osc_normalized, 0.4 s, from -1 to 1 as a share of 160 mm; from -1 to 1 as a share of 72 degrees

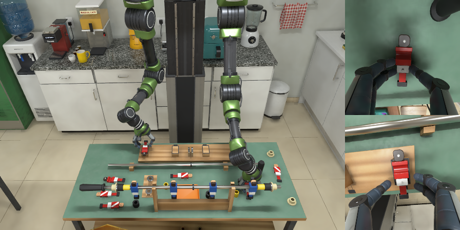R 311 -240 923, 0 2 -100, -1 -100 -2, 47, tips 0 -33 145, 12 31 146, -12 31 146. L 577 308 868, 0 -1 -100, 19 98 -1, 25, tips 0 22 145, 12 -23 146, -12 -18 147. Base. Camera 1413 -15 2022, -78 -4 -62, -2 100 -3

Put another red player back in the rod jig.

[0.240, -0.178, 0.111, -0.001, 0.001, -0.312, 0.25, 0.000, 0.000, 0.000, 0.000, 0.000, 0.000, 0.000, 0.000, 0.000, 0.000, 0.000, 0.000, 0.000, 0.000, 0.000, 0.86, 0.000, -0.023, -0.010, 0.000, 0.015, -0.004, 0.000, 0.020, -0.004, 0.000, 0.000, 0.000]
